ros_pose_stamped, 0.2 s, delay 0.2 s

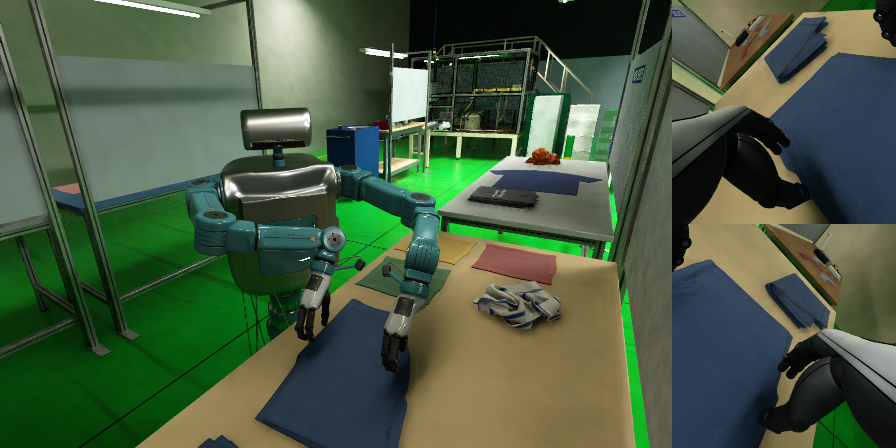R 507 -17 888, 0 0 -100, 64 -77 0, 54, tips 15 12 124, 21 81 126, 4 81 125. L 664 119 887, 0 0 -100, -65 76 0, 54, tips 15 -13 124, 21 -82 126, 4 -82 125. Base. Camera 1238 -212 1435, -89 31 -34, 34 94 -3
right_pose: {position: {x: 0.5065, y: -0.0173, z: 0.8878}, orientation: {x: -0.940, y: -0.342, z: 0.000, w: 0.001}}
right_gripper: {position: 0.0536}
right_thumb: {thumb_x: 0.0151, thumb_y: 0.0125, thumb_z: 0.1243}
right_index: {index_x: 0.0210, index_y: 0.0810, index_z: 0.1256}
right_middle: {middle_x: 0.0040, middle_y: 0.0812, middle_z: 0.1250}
left_pose: {position: {x: 0.6640, y: 0.1188, z: 0.8865}, orientation: {x: -0.348, y: 0.938, z: 0.000, w: 0.001}}
left_gripper: {position: 0.0539}
left_thumb: {thumb_x: 0.0148, thumb_y: -0.0127, thumb_z: 0.1244}
left_index: {index_x: 0.0211, index_y: -0.0815, index_z: 0.1256}
left_middle: {middle_x: 0.0037, middle_y: -0.0815, middle_z: 0.1254}
base: {forward: 0.0000, left: 0.0000, turn_left: 0.000}

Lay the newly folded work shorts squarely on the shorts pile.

right_pose: {position: {x: 0.5078, y: -0.0192, z: 0.8822}, orientation: {x: -0.940, y: -0.342, z: 0.000, w: 0.001}}
right_gripper: {position: 0.0535}
right_thumb: {thumb_x: 0.0151, thumb_y: 0.0124, thumb_z: 0.1243}
right_index: {index_x: 0.0210, index_y: 0.0809, index_z: 0.1255}
right_middle: {middle_x: 0.0040, middle_y: 0.0813, middle_z: 0.1249}
left_pose: {position: {x: 0.6651, y: 0.1158, z: 0.8809}, orientation: {x: -0.348, y: 0.938, z: 0.000, w: 0.001}}
left_thumb: {thumb_x: 0.0150, thumb_y: -0.0126, thumb_z: 0.1243}
left_index: {index_x: 0.0210, index_y: -0.0817, index_z: 0.1256}
left_middle: {middle_x: 0.0038, middle_y: -0.0809, middle_z: 0.1254}
base: {forward: 0.0001, left: -0.0003, turn_left: 0.000}
